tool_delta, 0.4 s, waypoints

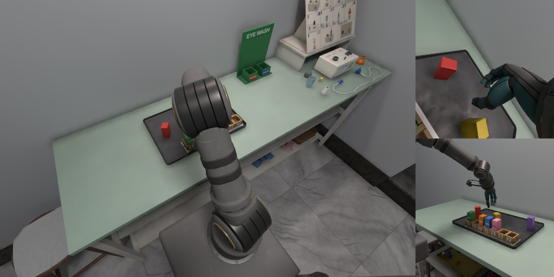R -110 566 570, 0 100 1, -74 -1 68, 36, tips 13 15 104, 17 63 105, 3 64 105. Base. Camera 666, 0 80 60, 100 0 0

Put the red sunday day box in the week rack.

R570508500500501435501t500500500i500500500m500500500 B500500500
